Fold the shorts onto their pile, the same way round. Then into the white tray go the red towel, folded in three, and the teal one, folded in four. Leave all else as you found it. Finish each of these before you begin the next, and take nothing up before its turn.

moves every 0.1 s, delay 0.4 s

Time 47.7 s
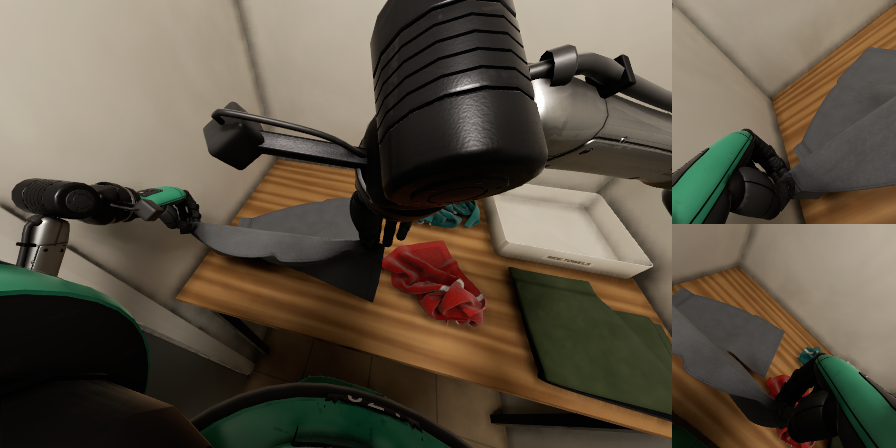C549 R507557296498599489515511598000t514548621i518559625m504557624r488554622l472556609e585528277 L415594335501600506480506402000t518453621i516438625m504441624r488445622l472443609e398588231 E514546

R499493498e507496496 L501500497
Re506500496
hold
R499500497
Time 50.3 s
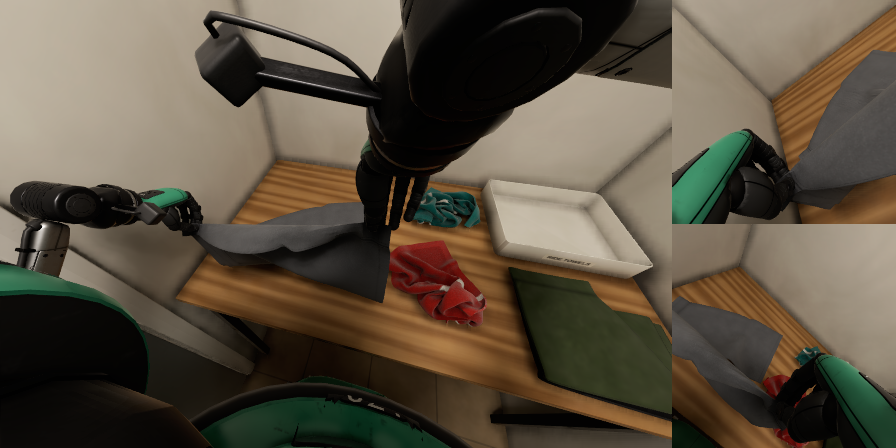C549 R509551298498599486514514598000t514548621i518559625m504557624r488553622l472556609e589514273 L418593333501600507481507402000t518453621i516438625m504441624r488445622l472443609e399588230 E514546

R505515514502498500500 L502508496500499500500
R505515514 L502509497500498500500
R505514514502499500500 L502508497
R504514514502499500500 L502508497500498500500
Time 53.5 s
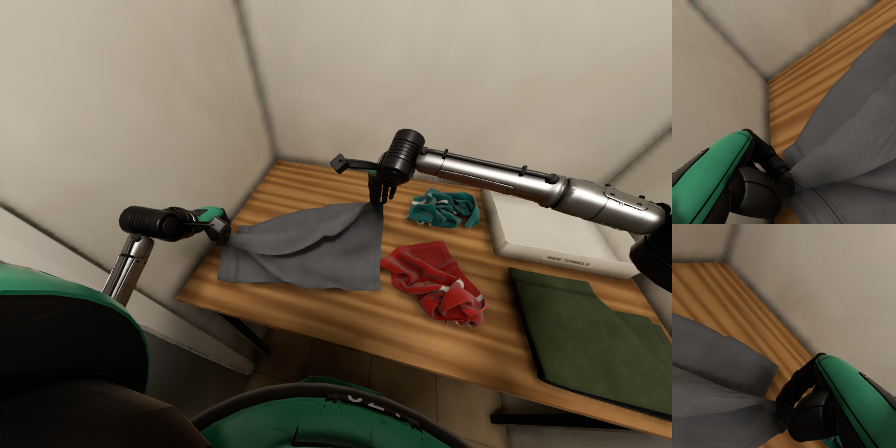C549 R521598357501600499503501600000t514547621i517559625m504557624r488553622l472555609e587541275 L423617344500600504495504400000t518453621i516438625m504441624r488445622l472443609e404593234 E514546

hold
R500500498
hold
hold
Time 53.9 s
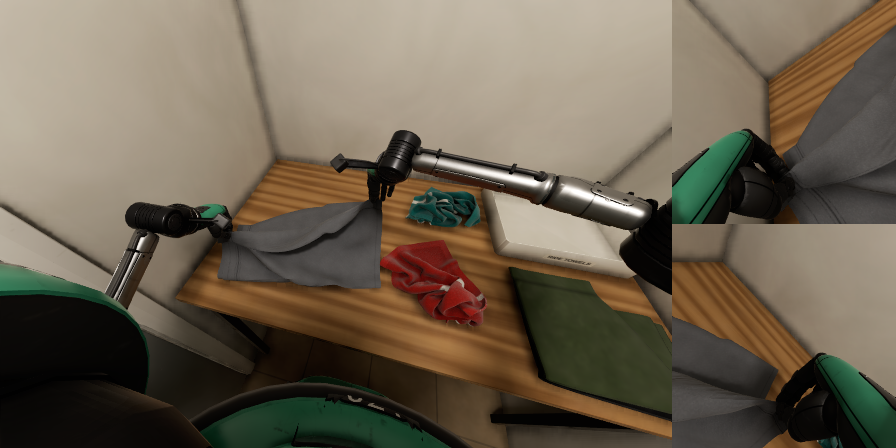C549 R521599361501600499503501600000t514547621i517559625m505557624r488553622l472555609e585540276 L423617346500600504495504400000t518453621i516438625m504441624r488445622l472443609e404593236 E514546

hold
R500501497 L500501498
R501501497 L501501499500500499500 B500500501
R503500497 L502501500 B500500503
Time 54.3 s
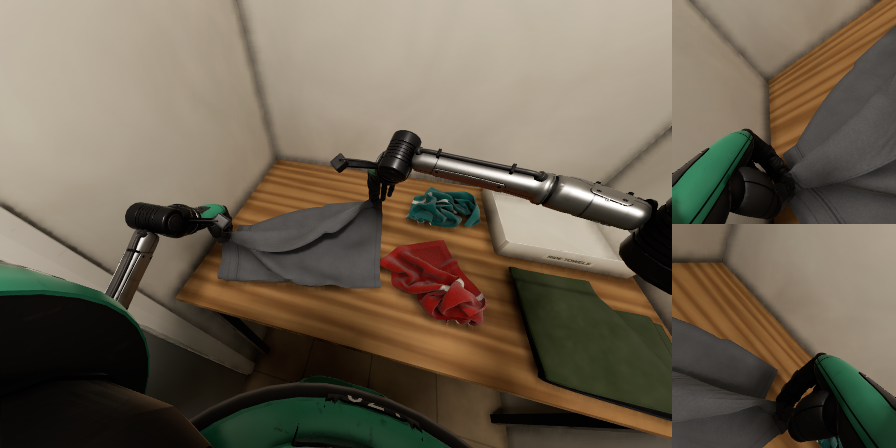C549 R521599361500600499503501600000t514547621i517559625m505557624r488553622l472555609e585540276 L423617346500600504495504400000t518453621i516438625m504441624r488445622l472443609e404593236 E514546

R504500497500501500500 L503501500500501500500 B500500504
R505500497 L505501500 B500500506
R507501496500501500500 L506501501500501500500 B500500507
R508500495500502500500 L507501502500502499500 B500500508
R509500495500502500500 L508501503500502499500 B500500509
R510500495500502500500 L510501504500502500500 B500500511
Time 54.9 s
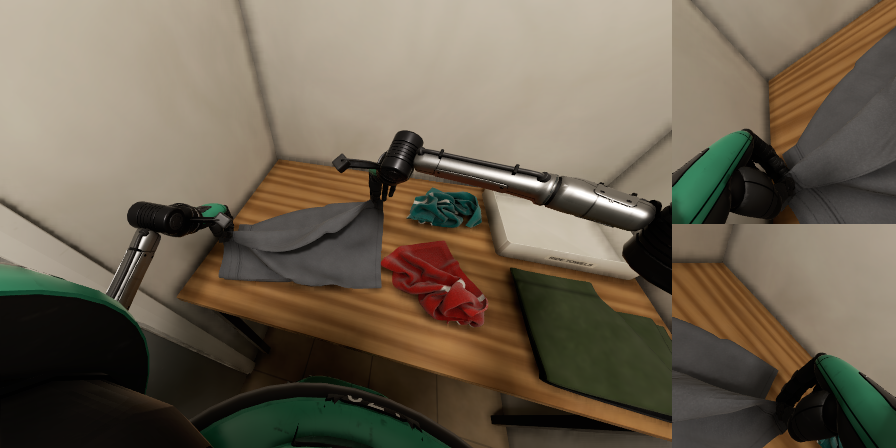C549 R522599361500600500503500600000t514547621i517559625m505557624r488553622l472555609e585540276 L424617347500600504495504400000t518453621i516438625m504441624r488445622l472443609e404593237 E514546

R512501495500502500500 L511501504500503500500 B500500513
R513501495500503500500 L511500504500503500500 B501500514
R514501494500503500500 L512501504500503500500 B501500514
R515501494500503500500 L514501505501503499500 B500500515
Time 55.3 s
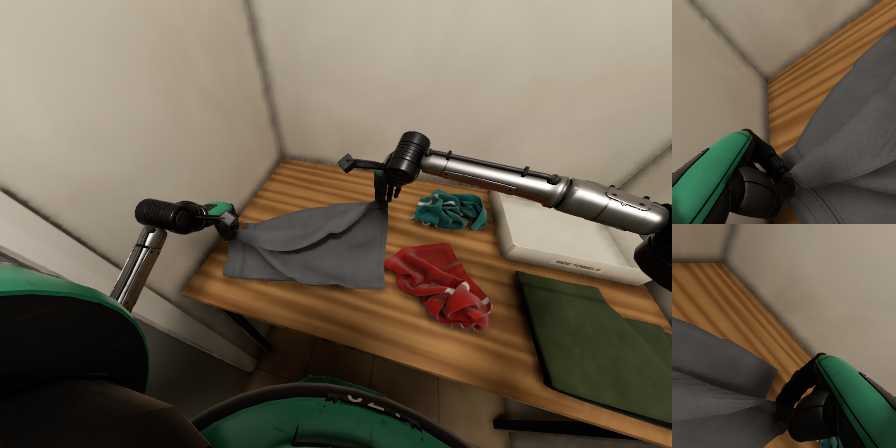C549 R526599360500600500506500600000t514547621i517559625m505557624r488553622l472555609e588540274 L427617349500600504492504400000t518453621i516438625m504441624r488445622l472443609e405593239 E514546

R516501493500503500500 L515501505501503499500 B500500517
R516499492500504500500 L516500505500503500500 B500500518
R517500492500504500500e502500498 L516500506500504500500 B500500519
R519501492500504499500e503498498 L517501506500504500500 B500500520
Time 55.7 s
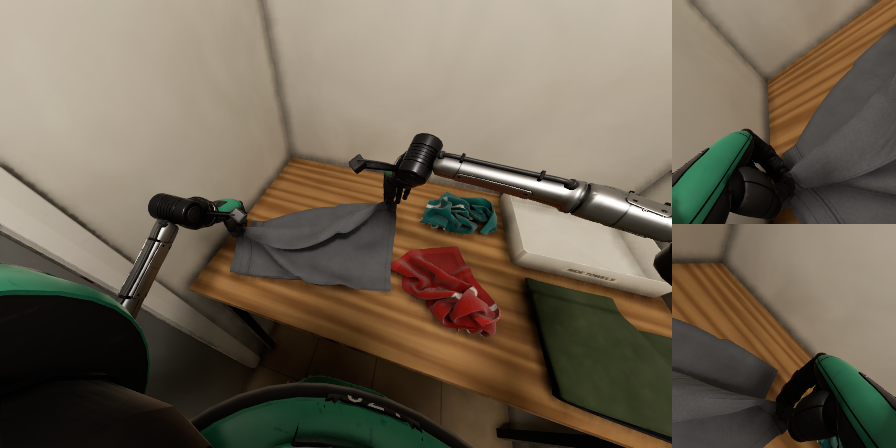C549 R531599358500600500510500600000t514547621i517559625m505557624r488553622l472555609e592541272 L432617351500600504488504401000t518453621i516438625m504441624r488445622l472443609e405594243 E514546

R519500491500504500500 L519501506500504499500 B501500521
R520501490499504500500 L520501505500504499500 B501499521
R520500490499505500500 L520500506501504500500 B500499522
R521501489500505500500 L521500505501505500500 B500500523
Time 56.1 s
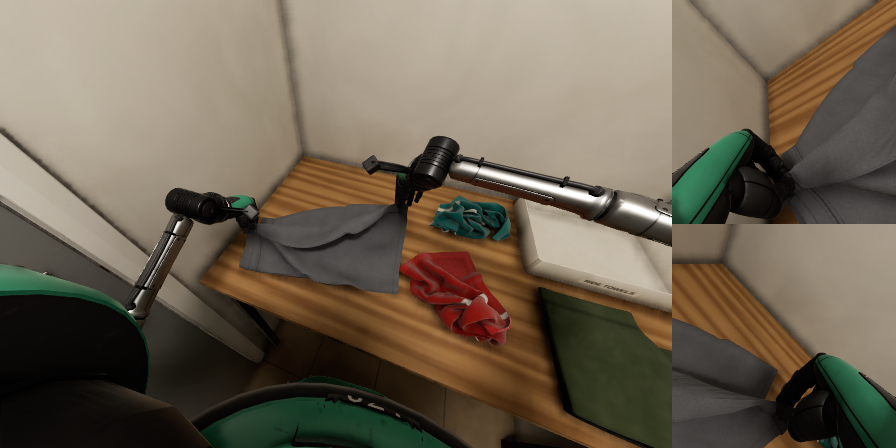C549 R539600356500600500515500599000t514547621i517559625m505557624r488553622l472555609e596540268 L439617354500600504483504402000t518453621i516438625m504441624r488445622l472443609e407594248 E514546

R521500488500504500500 L522500505500505500500 B500500523
R520500489500504499500 L522501505500504499500 B500500524
R521501489500505499500 L522501505500504499500 B500500524
R523502488500505500500 L524501505500505500500 B499500526
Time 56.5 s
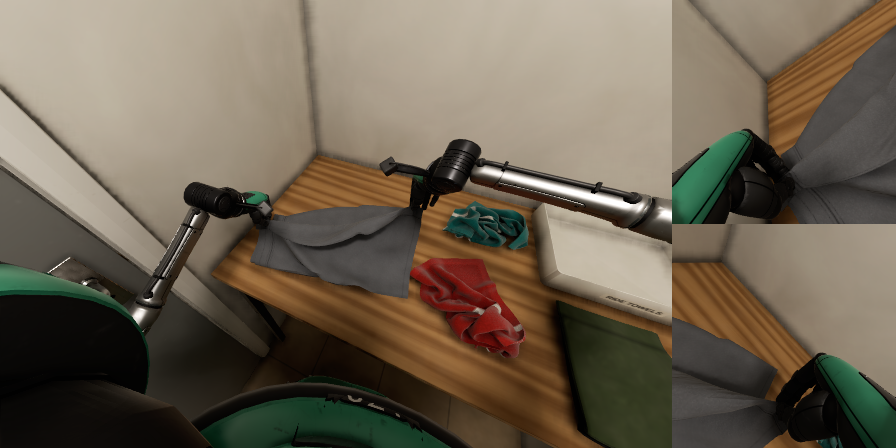C549 R547599352500600499522501598000t514547621i517559625m505557624r488553622l472555609e602539263 L448617357501600504477504403000t518453621i516438625m504441624r488445622l472443609e409595253 E514546

R522501488499505500500e504498495 L524501505500505500500 B497501528
R519500486499505500500 L522501504500505499500 B496501529
R516499486500505499500 L518502504500505499500 B496501528
R514501488500505499500 L517504505500505499500 B498500527
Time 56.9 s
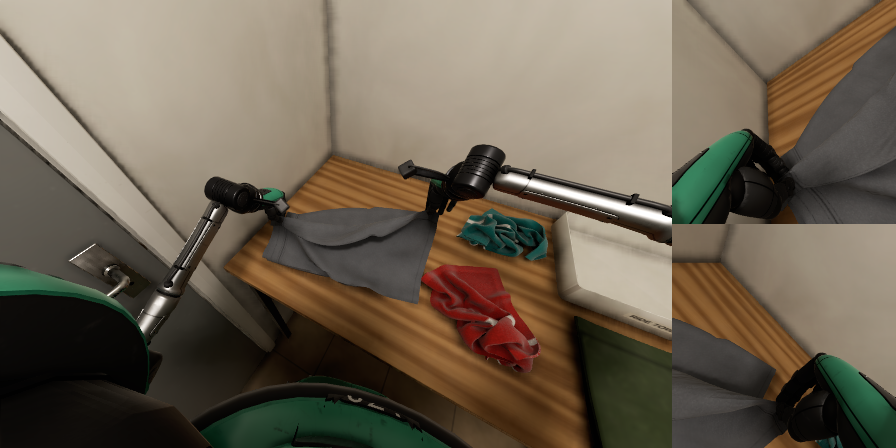C549 R557599349500600500529500596000t514547621i517559625m505557624r488553622l472555609e607540258 L458617361501600504470504405000t518453621i516438625m504441624r488445622l472443609e413595259 E514546

R514502491499505499500 L518505507500505499500 B500500526
R514503492499505499500 L519505508500505499500 B502500525
R516503491499505500500 L520504507500505499500 B504500523
R516501487500505500500 L521502503500505499500 B504499522
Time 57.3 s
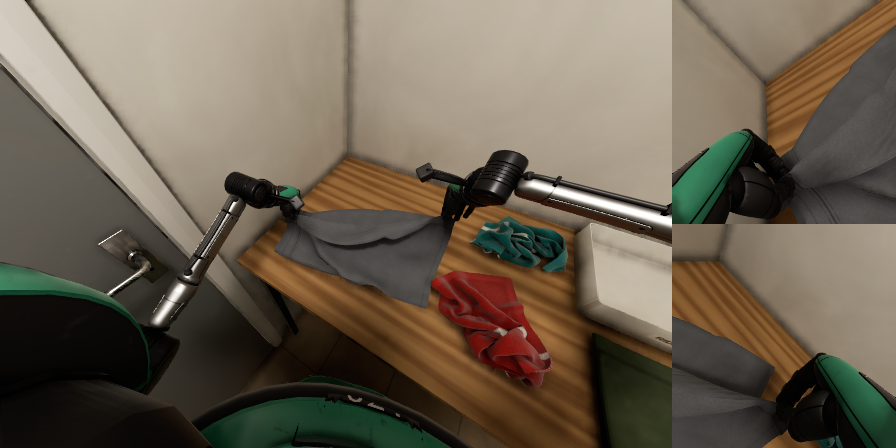C548 R564600346499600500536500593000t514547621i517559625m505557624r488553622l472555609e607539256 L466617365501600504462504407000t518453621i516438625m504441624r488445622l472443609e413596269 E514546

R517500485500505500500 L522501501500504500500 B503498522
R517500484500505500500 L522500500500504500500 B502499522
R516500484500504500500 L522500499500505499500 B501499522
R514501485499504499500e510495477 L520501500500505499500 B501499522
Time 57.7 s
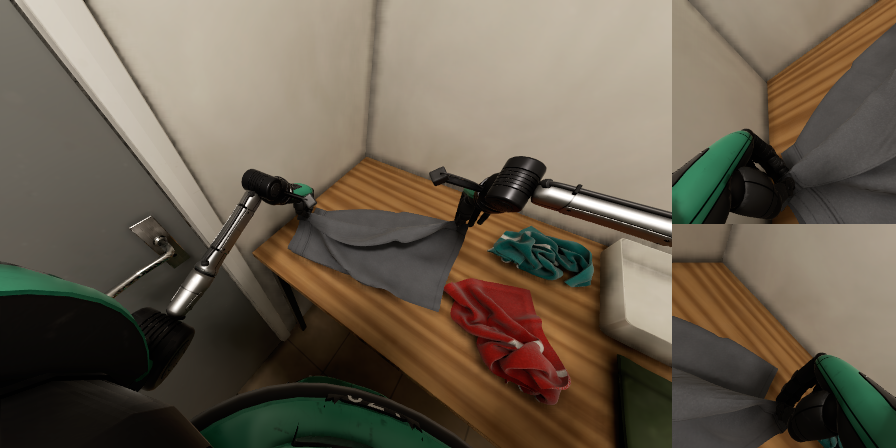C548 R571600342500600500543500590000t514547621i517559625m505557624r488553622l472555609e609540252 L475618368502600504455504411000t518453621i516438625m504441624r488445622l472443609e417595274 E514546

R513501486499504499500e508494480 L518501500500504499500 B501500521
R513501486500504500500 L519501499500504500500 B500500520
R512500486500504500500 L518502498500504500500 B500500520
R512500485499504500500 L517500497501503499500 B500500519
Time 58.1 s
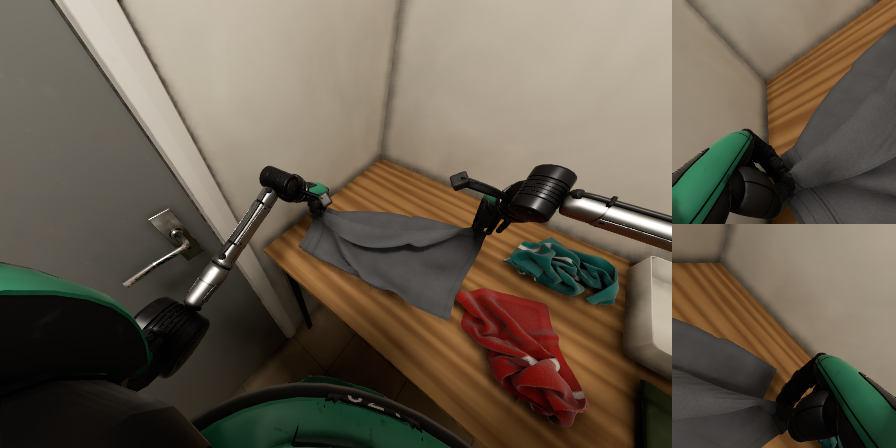C548 R578600336499600500549500587000t514547621i517559625m505557624r488553622l472555609e612539245 L485618369502600503449504414000t518453621i516438625m504441624r488445622l472443609e422595278 E514546

R511500487499504500500 L516500498501503499500 B500500518
R509501488500503500500 L514502499500503500500 B500500517
R508501489500503500500 L513501498500503500500 B501500516
R508501489500503500500 L512501498500503500500 B500500514
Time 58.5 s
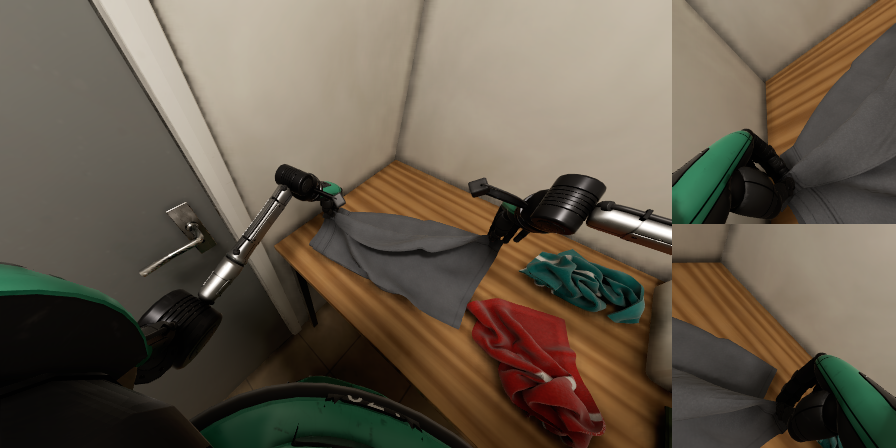C548 R585600330500600500554500584000t514547621i517559625m505557624r488553622l472555609e615538237 L494618369502600503444503418000t518453621i516438625m504441624r488445622l472443609e427595281 E514546

R507500490500503500500 L511501498499503500500 B500500513
R506500490 L510500498500502499500 B500500512
R505500491500502499500 L509500498500502499500 B500500511
R504501492499502499500 L508502498500502500500 B500500509
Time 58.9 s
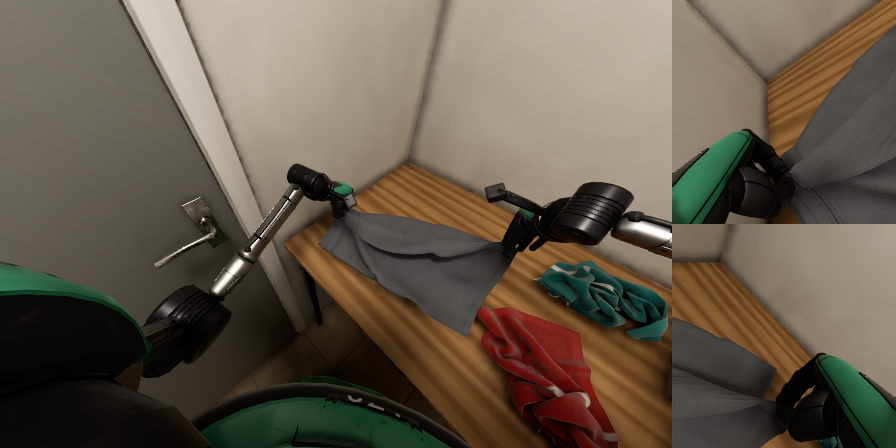C548 R590600325500600500559500581000t514547621i517559625m505557624r488553622l472555609e616537232 L501618369502600504440504420000t518453621i516438625m504441624r488445622l472443609e430594283 E514546

R503501493499502500500 L506501498 B500500508
R502500495 L505501498500501499500 B500500507
R501500496500501500500 L503500498500501499500 B500500506
R500500496 L502500498 B501500504
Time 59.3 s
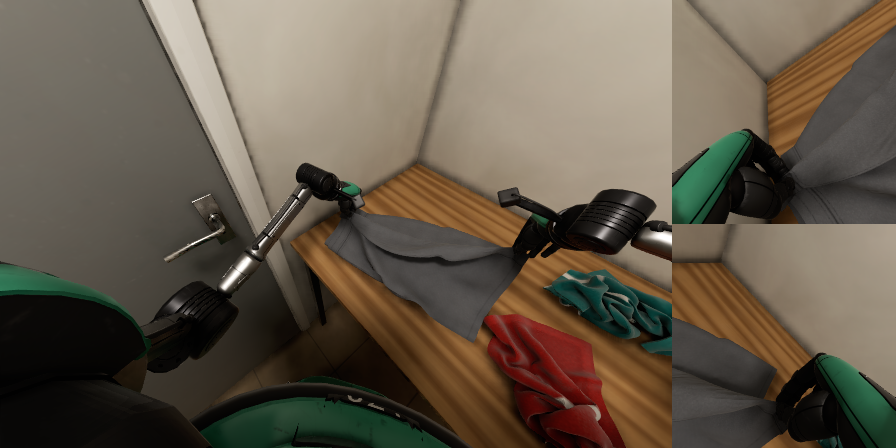C548 R594600321500600500562500579000t514547621i517559625m505557624r488553622l472555609e617537227 L506618368503600503437504423000t518453621i516438625m504441624r488445622l472443609e433593284 E514546

R499501497
L500501500500500500500 B500500501
R498501499
hold
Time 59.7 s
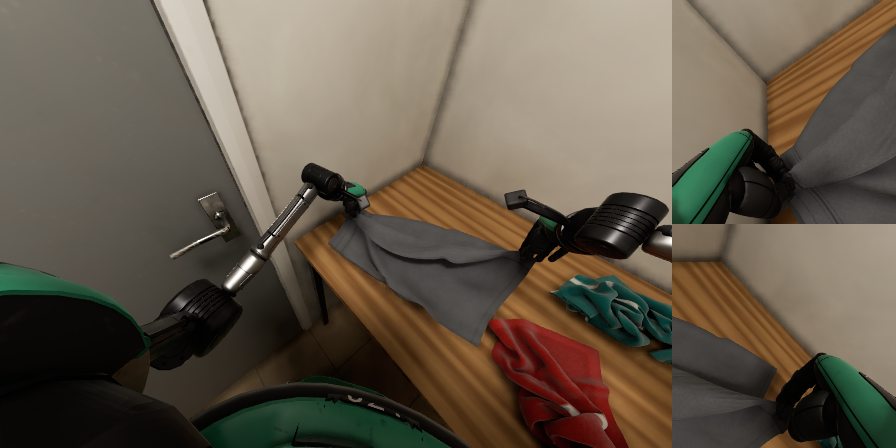C548 R596600319500600500563501577000t514547621i517559625m505557624r488553622l472555609e617536225 L509618368503600503435504424000t518453621i516438625m504441624r488445622l472443609e435593285 E514546

L497501498
hold
hold
hold
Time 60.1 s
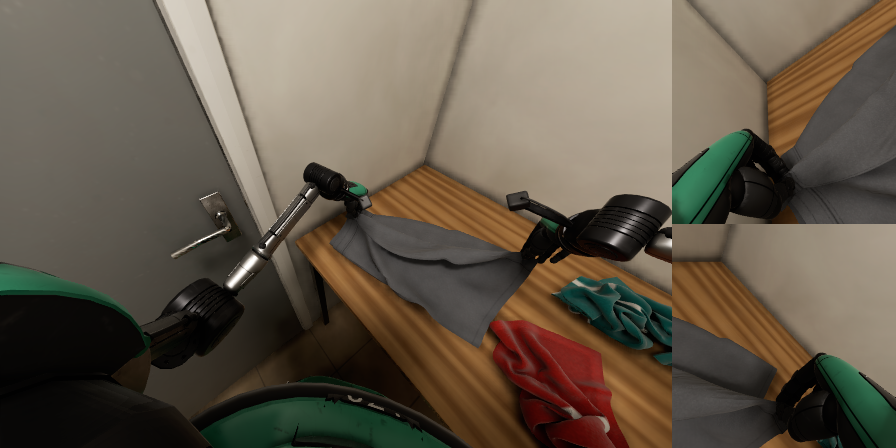C548 R596600318500600500564501577000t514547621i517559625m505557624r488553622l472555609e618536224 L510618368502600503435504424000t518453621i516438625m504441624r488445622l472443609e435593285 E514546

R499500499 L498500498
hold
L498500499 E494500
R497500499 E473500
E442500
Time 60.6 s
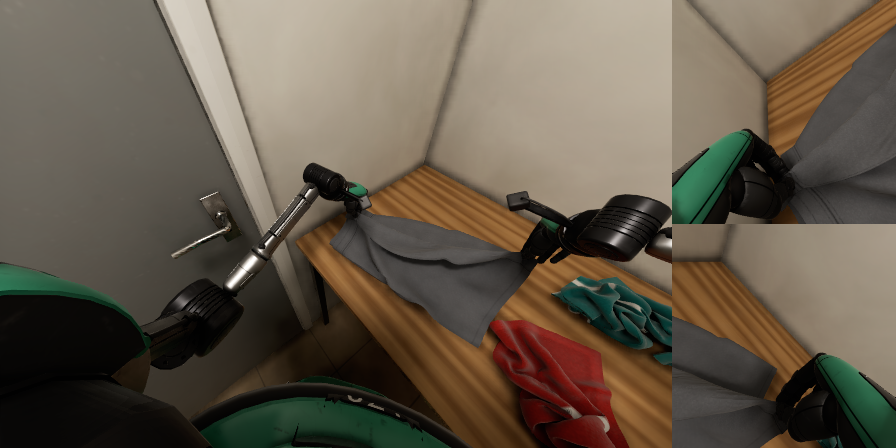C548 R596600318500600500564501577000t514547621i517559625m505557624r488553622l472555609e618536224 L510618368502600503435504424000t518453621i516438625m504441624r488445622l472443609e435593285 E514546

E413500
E398500
E404500
E430500
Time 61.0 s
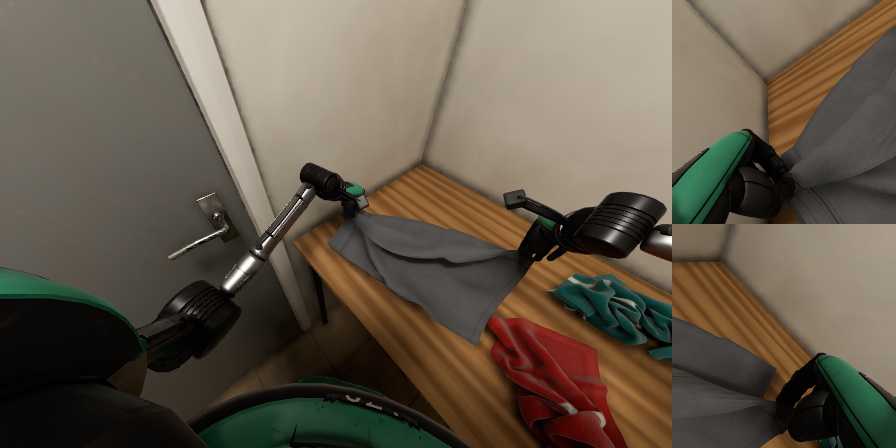C548 R594600321500600500561500579000t514547621i517559625m505557624r488553622l472555609e618536228 L506618368502600503437504422000t518453621i516438625m504441624r488445622l472443609e434593283 E513546

hold
hold
hold
hold
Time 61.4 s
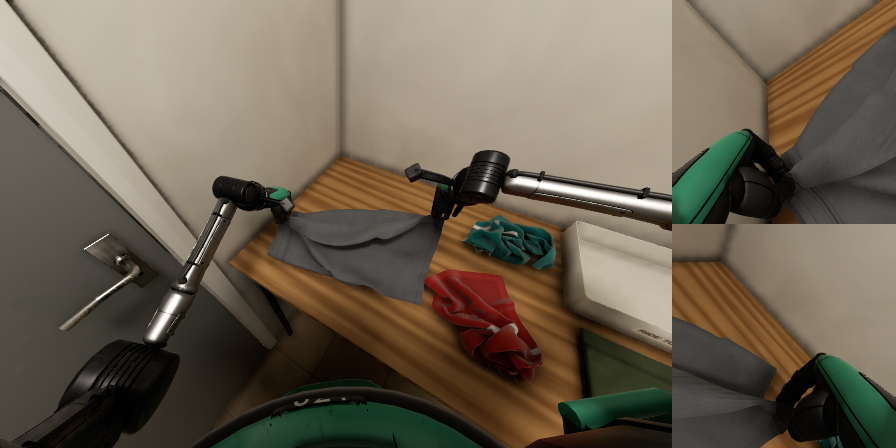C549 R553600351500600500527500596000t514547621i517559625m505557624r488553622l472555609e611536273 L454618361501600504471504404000t518453621i516438625m504441624r488445622l472443609e419593255 E491546

hold
hold
hold
R499502500 L499501500
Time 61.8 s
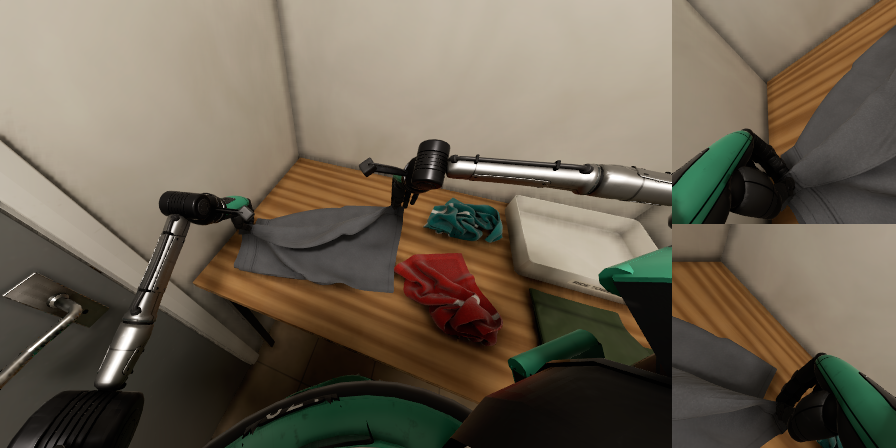C549 R537600357500600500514500599000t514547621i517559625m505557624r488553622l472555609e604536288 L437618354500600504484504401000t518453621i516438625m504441624r488445622l472443609e417593244 E483546

R500505502 L499502501e502492515
R500508505 L500504503e499491516
R501509508 L499505504500499500500e501490517
R501511510 L499506505e504490519
R501513511 L499505506500499500500e504490520
R501515510499500500500 L500507506e505490520
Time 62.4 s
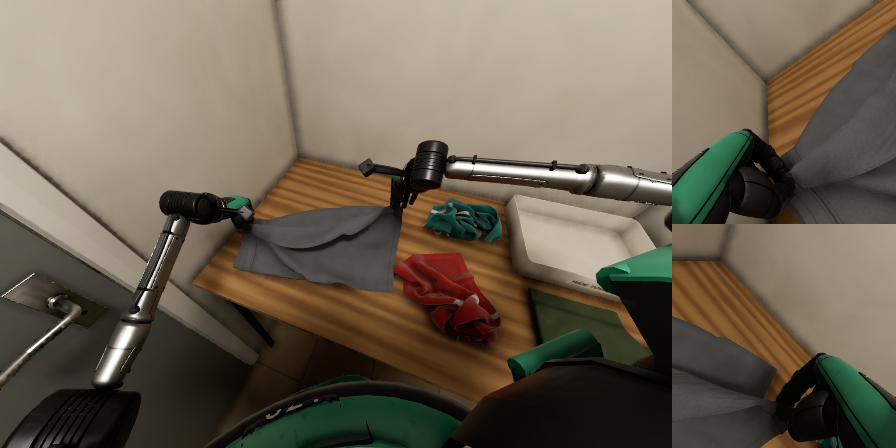C549 R537601358500600499514501599000t514547621i517559625m505557624r488553622l472555609e604536289 L437618355500600504484504401000t518453621i516438625m504441624r488445622l472443609e416593245 E483546

R502514511 L499506506500499500500e506490520
R502513511 L500507505499499499500e506489520
R501514510499500500500 L500507505499499499500e507489520
R501514510 L499507505e507489520
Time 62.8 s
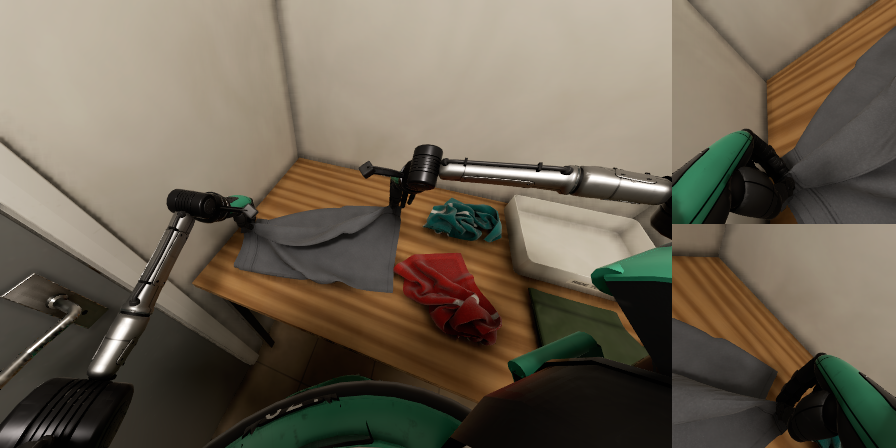C549 R538606363500600499513501599000t514547621i517559625m505557624r488553622l472555609e602538290 L437620358500600503485503401000t518453621i516438625m504441624r488445622l472443609e414590247 E483546

R501514511 L499507506500499500500e508489520
R501514511499500500500 L499508505499498500500e508490520
R501514510 L500507505e509489520
R501514510 L500508504e510489520
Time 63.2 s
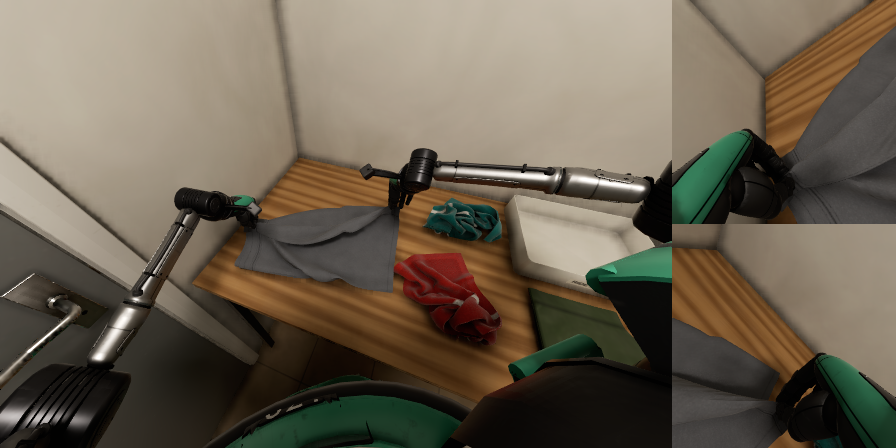C549 R539612369500600497514503599000t514547621i517559625m505557624r488553622l472555609e600539293 L438623361500600502486502401000t518453621i516438625m504441624r488445622l472443609e412588250 E483546

R501514510500500501500 L500507505500499500500e511488520
R501515509499500500500 L500508504499499500500e513490520
R501514509499500500500 L500508504
R501515509499499500500r500499500 L500509504499500500500
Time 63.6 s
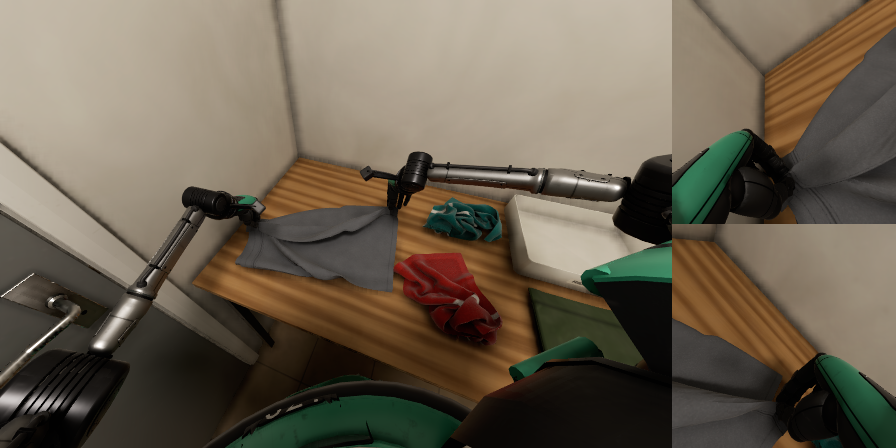C549 R540618374500600496514504599000t514547621i517559625m505557624r488553622l472555609e597541296 L438626364500600501488501401000t518453621i516438625m504441624r488445622l472443609e412585253 E483546

R501515509499500500500 L500509504499499500500
R501515509499500500500 L500509503499499500500
R501514509499500500500 L501509503
R501515508499500500500 L500510503499500500500
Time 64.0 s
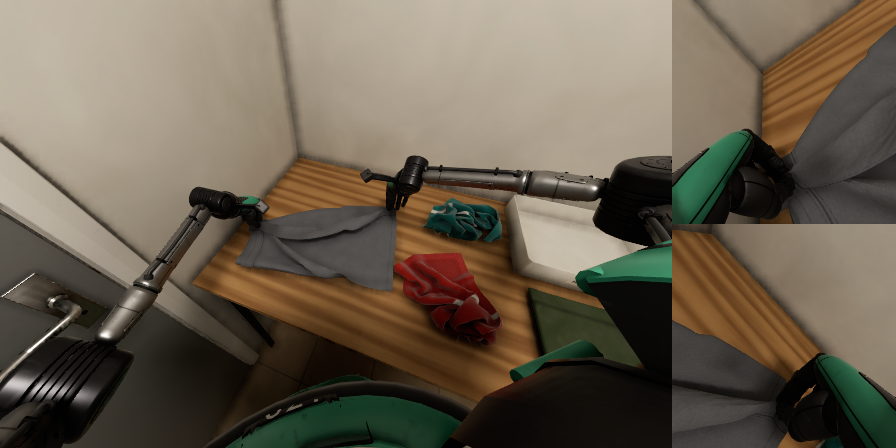C549 R541624379499600494514506599000t514547621i517559625m505557624r488553622l472555609e594543298 L438630367500600499489499401000t518453621i516438625m504441624r488445622l472443609e413583256 E483546

R501515508499500500500 L500510502498499500500
R501514507499500500500 L501509502
R500512505499500500500 L500508501499499500500
R500509503499500500500 L500506500
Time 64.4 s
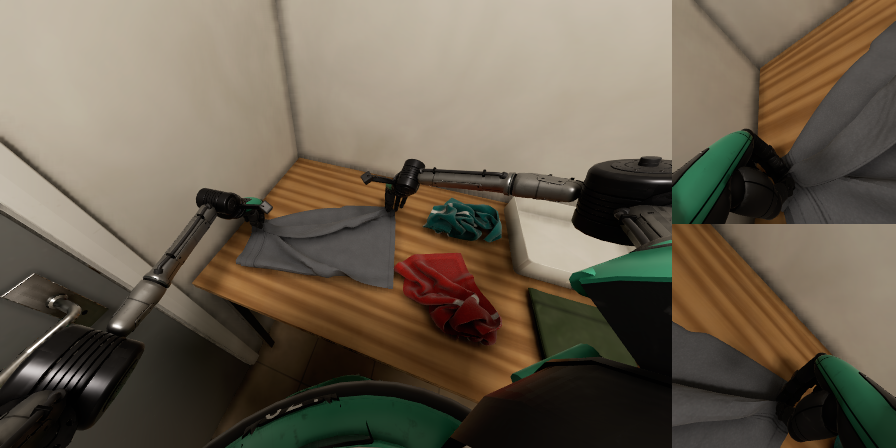C549 R542631384499600492513508599000t514547621i517559625m505557624r488552622l472555609e590546301 L439633369500600498489498401000t518453621i516438625m504441624r488445622l472443609e415582259 E483546

R500506501 L500504499
R499503499 L499502499500500500500
hold
hold
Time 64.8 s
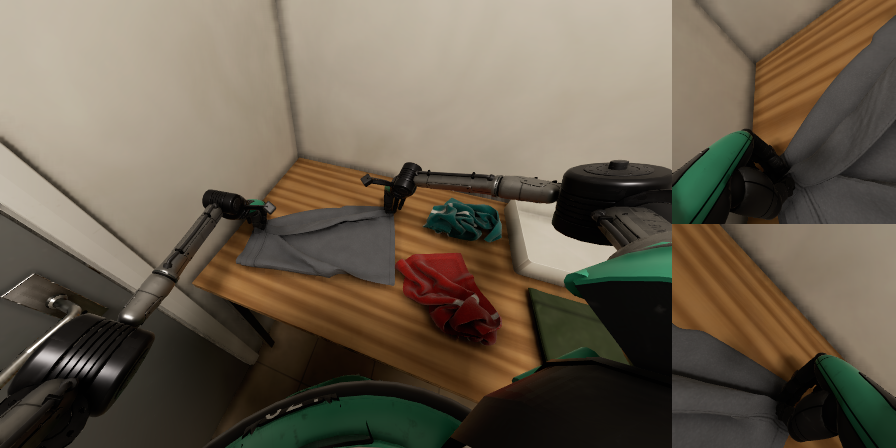C549 R543637388499600491513510599000t514547621i517559625m505557624r488552622l472555609e586549303 L439637371499600495490495401000t518453621i516438625m504441624r488445622l472443609e418580262 E483546

L500500497
hold
hold
hold
hold
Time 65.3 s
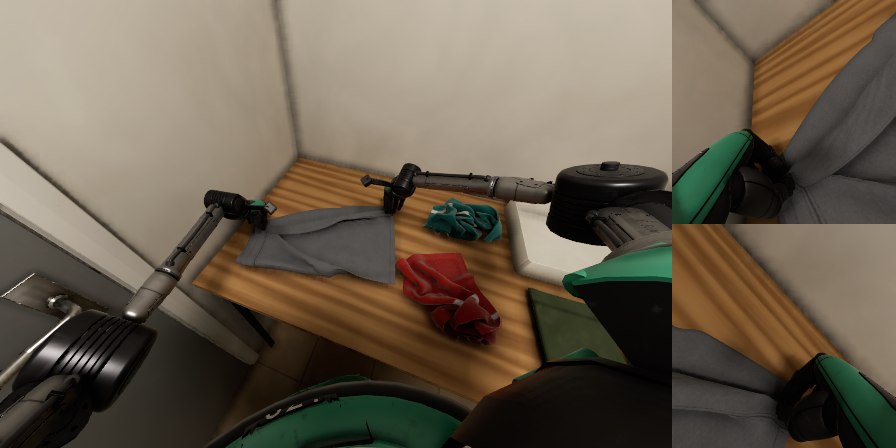C549 R543638389498600490513510599000t514547621i517559625m505557624r488552622l472555609e584550304 L439638371499600495490495401000t518453621i516438625m504441624r488445622l472443609e419580263 E483546

hold
R498500497 L498500498
hold
hold
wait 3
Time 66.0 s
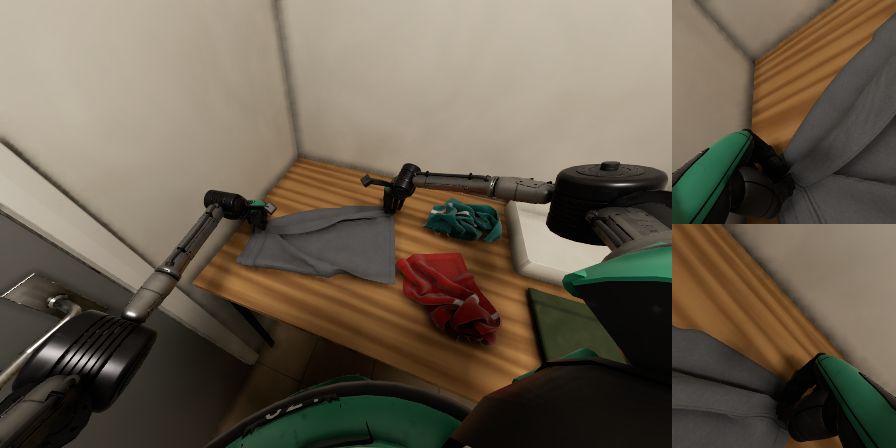C549 R543638389498600490513510599000t514547621i517559625m505557624r488552622l472555609e584550304 L439638371499600495490495401000t518453621i516438625m504441624r488445622l472443609e419580263 E483546

R499500498499500500500 L499500496
R499500500 L499500494
R499500501 L499501492
R499500502 L499501491
R499500503 L498501490
R499501503 L499501489
R499501503 L499501489
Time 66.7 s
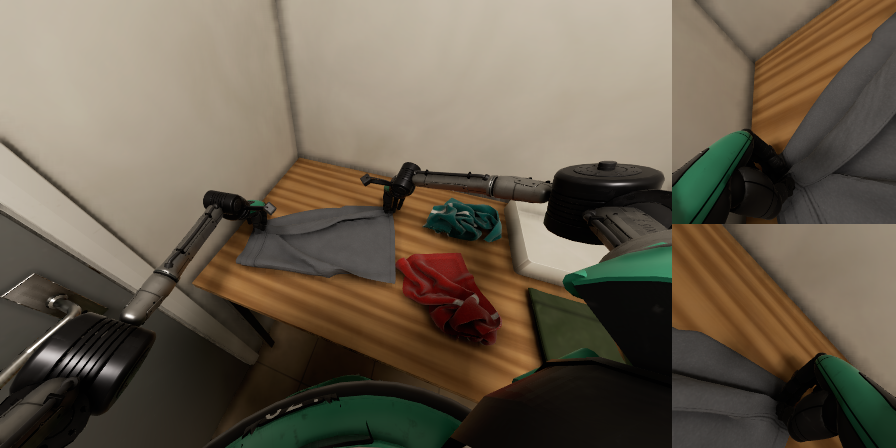C549 R543638390498599490513510599000t514547621i517559625m505557624r488552622l472555609e584550304 L439638370499600495490495401000t518453621i516438625m504441624r488445622l472443609e419580263 E483546

R500501502 L499501490
R500500501 L499501492
R499500500499499499500 L499501494
hold
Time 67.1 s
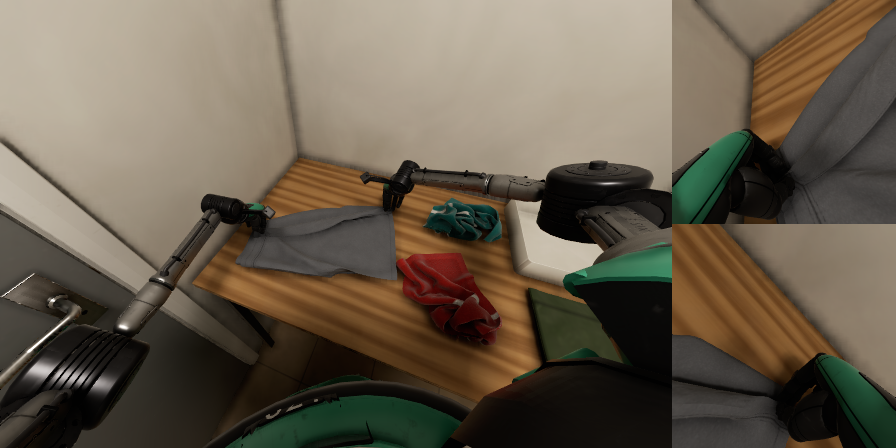C549 R543638392498599490513511599000t514547621i517559625m505557624r488552622l472555609e582550305 L439638367499600495490495401000t518453621i516438625m504441624r488445622l472443609e417582260 E483546

R499500497500500500500 L499501497
R500500496
hold
hold
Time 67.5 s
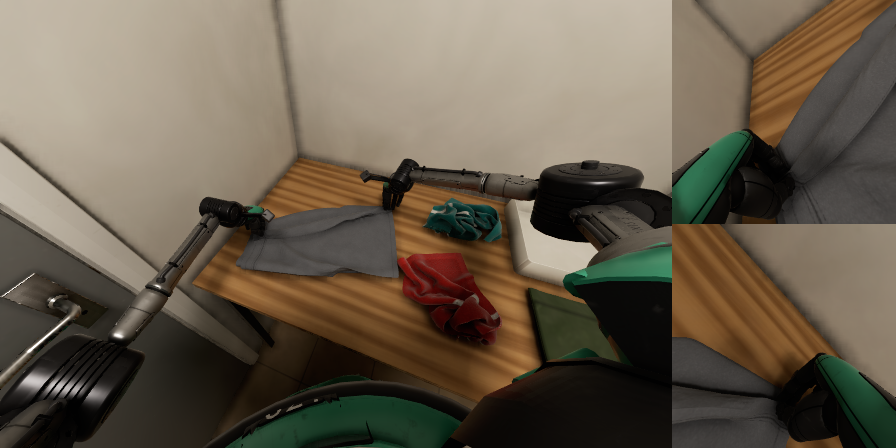C549 R543638394499599489513511599000t514547621i517559625m505557624r488552622l472555609e580551306 L439638365499600495490495401000t518453621i516438625m504441624r488445622l472443609e415584257 E483546

hold
Rt506525485i503479491m500492496r500502500l500501500 L499501498500500499500t502476486i504522491m500507496r500499500l500499500
Rt503506496i503491496m500502499r500509501l499508501 Lt499494497i503511496m500499499r500492500l499492501
Rt501483503i502508500m500512501r500516500l500514501 Lt496517503i503495500m500490501r500485500l500489501
Rt499474503i500514500m500515501r500517500l500514500 Lt495525504i501490500m500487501r500489500l499486500
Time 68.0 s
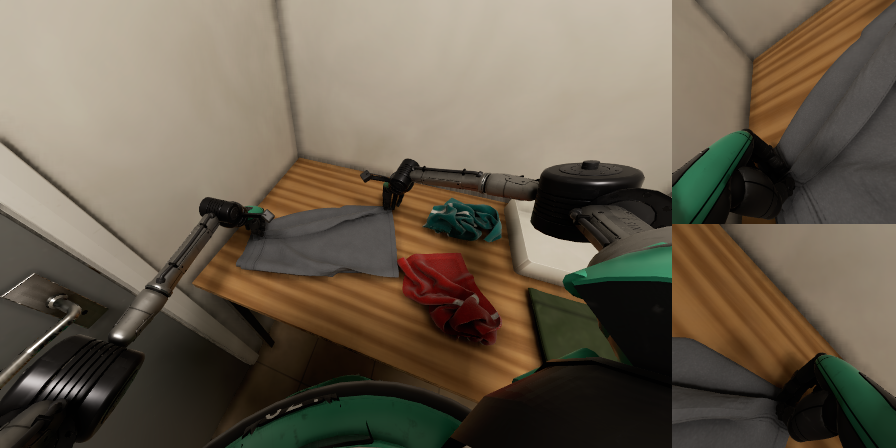C549 R543638394498599489513511599000t514547621i517559625m505557624r488552622l472555609e580551306 L439638365499600495490495401000t518453621i516438625m504441624r488445622l472443609e415584257 E483546

Rt500471503i500515500m500513501 Lt495527503i502489500m500488501r500490500l500489499
Rt500486501i500508500m500506500r500506500l501507499 Lt498515501m500495500l501493499
Ri500502500 Lt500504500i500498500
Rt500501500i500499500 Lt500499500
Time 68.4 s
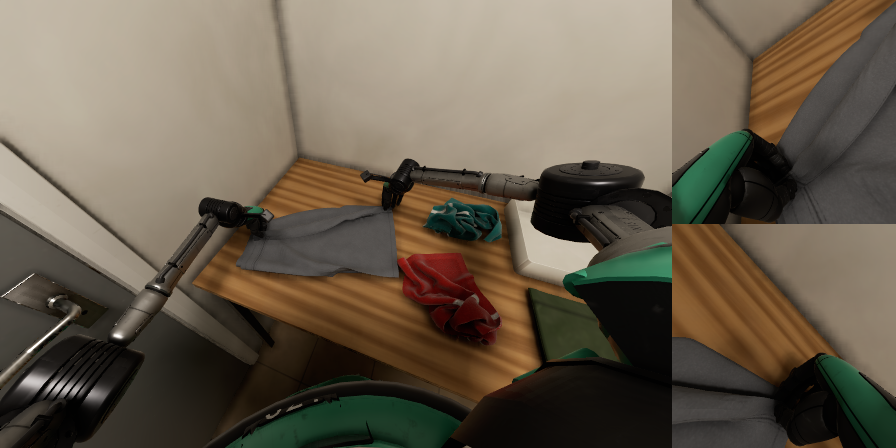C549 R543638394499599489513511599008t516540622i521562625m504564625r488564622l471566610e580551306 L439638365500600495490495401011t518461622i520436625m504435625r488434622l472434610e415584257 E483546

hold
Lt500499500
hold
hold
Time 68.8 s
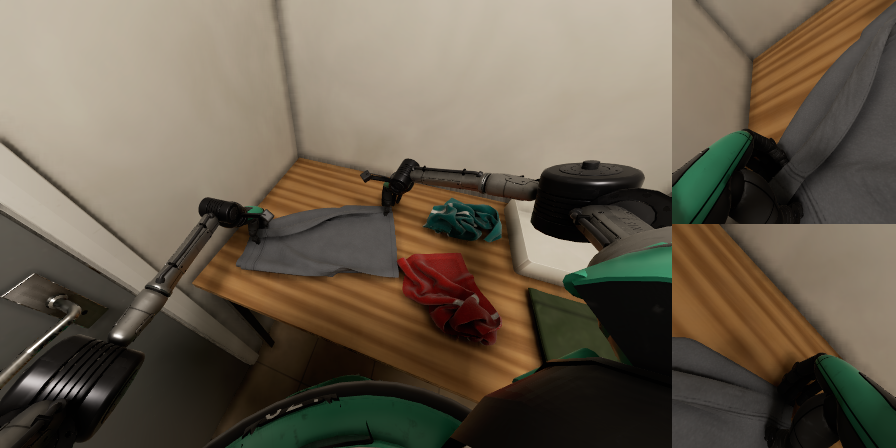C549 R543638394499599489513511599038t515520624i521573625m504573625r488573622l472574609e580551306 L439638364500600495490495401039t515481624i521427625m504427625r487427622l473425609e415584257 E483546

hold
hold
hold
hold
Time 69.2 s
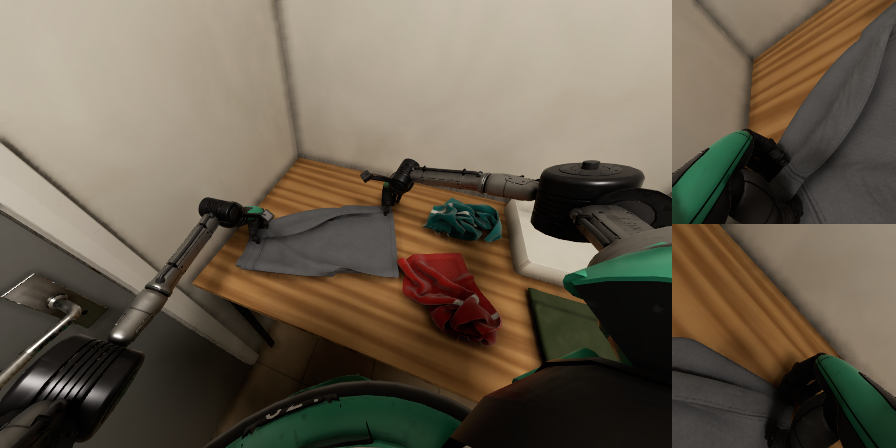C549 R543638394499599489513511599037t515521624i521573625m504573625r488573622l473575609e580551306 L439638365500600495490495401037t515479624i521427626m504427625r487427622l473425609e415584257 E483546

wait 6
R499500497501500499500 L499501498501500500500
R499501497503500499500 L499501498502500500500
R499503497506500499500 L499501498504500500500
R499503497508499499500 L499501499505500499500
R499503497508499499500e499503500 L499502500505500499500
R499503498507499499500 L500502501504500499500
R499501500505499499500 L500502503503500500500
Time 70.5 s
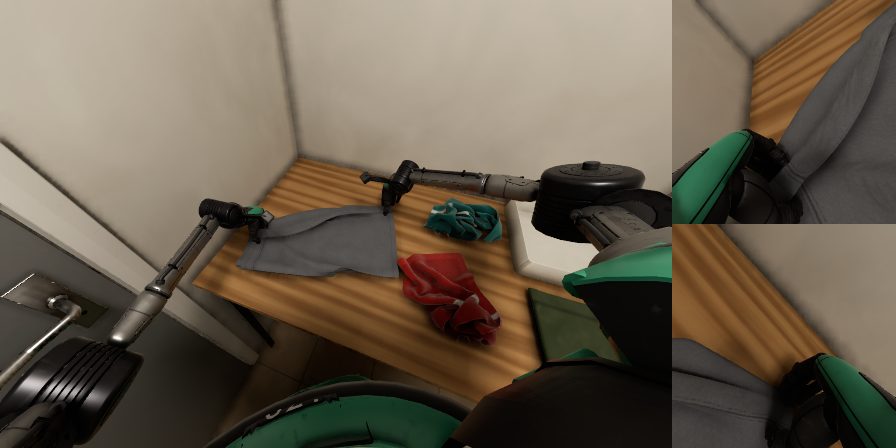C549 R543639394499600492513508599037t515521624i521573625m504573625r488573622l473575609e580551306 L439638365500600497490497401037t515479624i521427626m504427625r487427622l473425609e415584256 E483546

R498501501503499500500 L500501504
R499501502 L500500504501499500500
R499501502501499500500 L500500505t500499500
R499500503502499499500 L500501506501500499500
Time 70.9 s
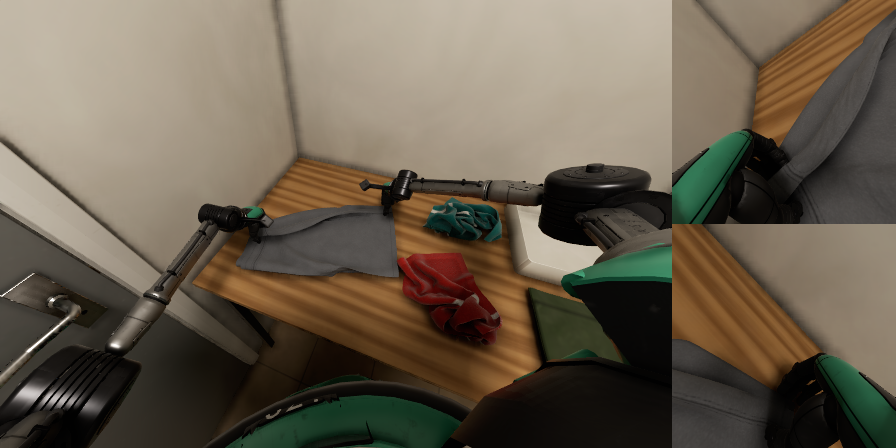C549 R543639395501600504512496599037t515521624i521573625m504573625r488573622l473575609e582551305 L439639366501600503490503401037t515479624i521427626m504427625r487427622l473425609e415586254 E483546

R499501504 L500501507
R499501504501500500500 L501500507501500500500
R499501505501499500500t499501501 L501500508502500500500
R499501506501499500500 L500500509
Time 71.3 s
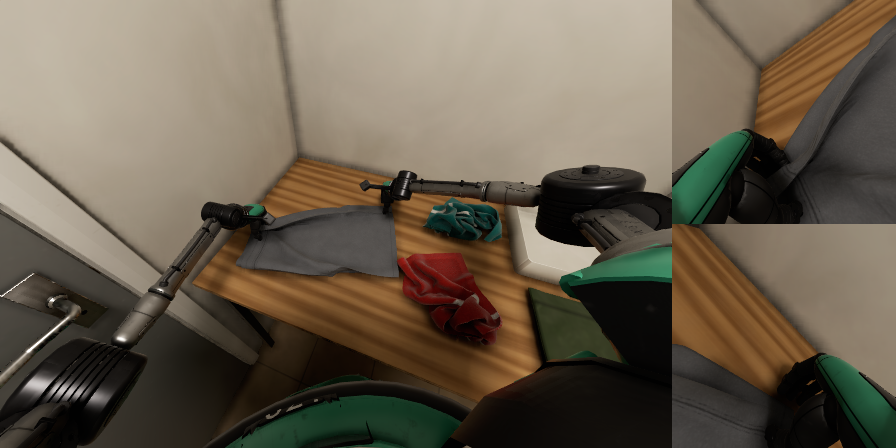C549 R543639398501600507510493599037t515521624i521573625m504573625r488573622l473575609e582552305 L439639369500600504491504401037t515479624i521427626m504427625r487427622l473425609e416585256 E483546

R499500507 L500500510
R499501508501500499500t500503500 L500501510
R499501508 L501500510t500498500
R499501507501499500500t500504499 L501500509
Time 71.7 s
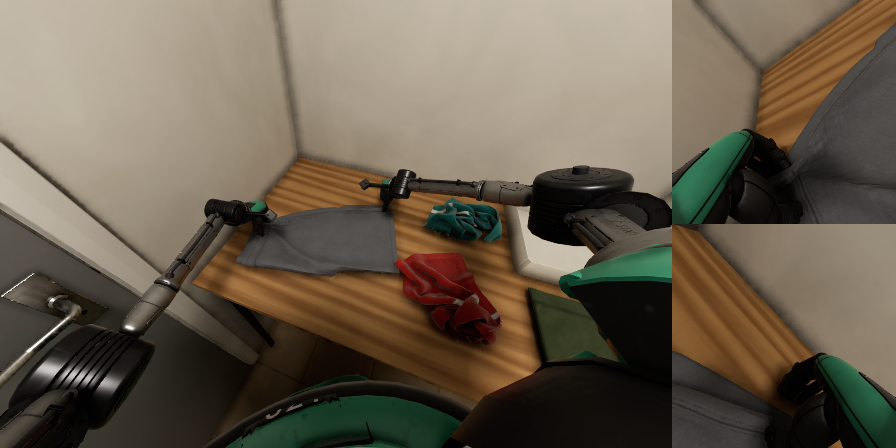C549 R543639401501600509509491599039t515519625i521573625m504573625r488573622l473575609e579553306 L440639373501600506490506401037t515479624i521427626m504427625r487427622l473425609e418583260 E483546

R499501506 L501500507
R499501503 L501499505
R499500500 L501499502
R499500498
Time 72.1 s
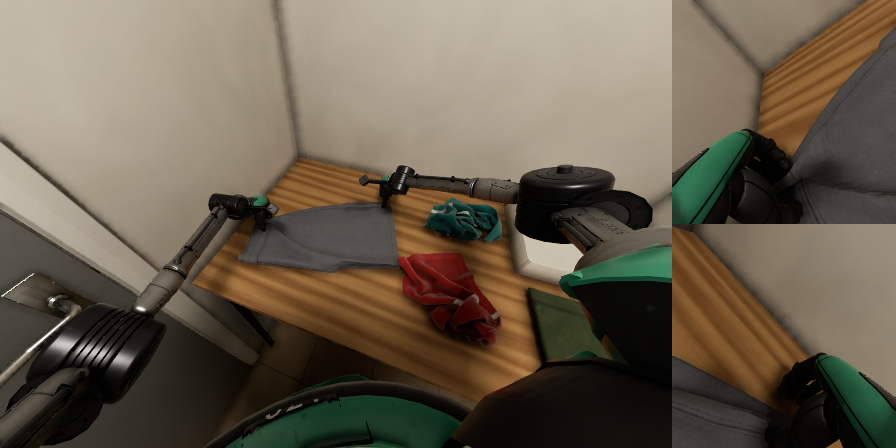C549 R543639406501600510509490599038t515520625i521573625m504573625r488573622l473575609e576553308 L440639379501600506490506401037t515479625i521427626m504427625r487427622l473425609e422579265 E483546

hold
hold
Rt501501500 Lt501500500
L499499496
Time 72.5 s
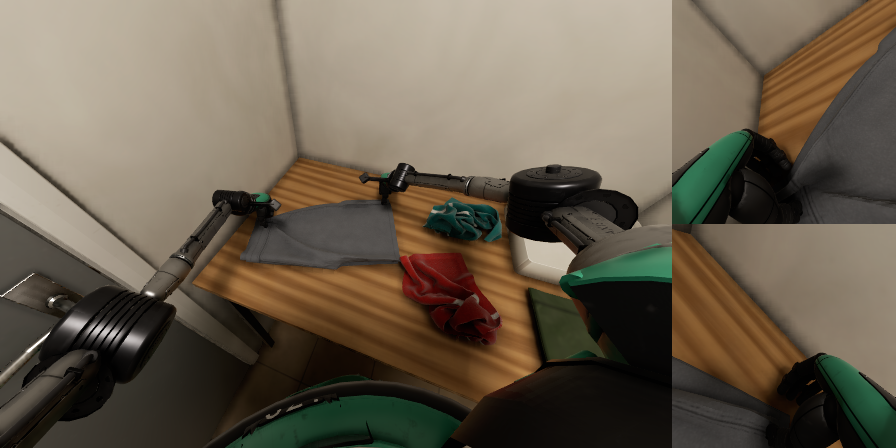C549 R543639409501599510508490599036t515522624i521573625m504573625r488573622l473575609e573554309 L441639382501600506490506401036t515478625i521427626m504427625r487427622l473425609e425575270 E483546

hold
Lt500500499
Rt501500500
R499501495
Lt500499500
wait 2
R499499497 L500498497e512482515
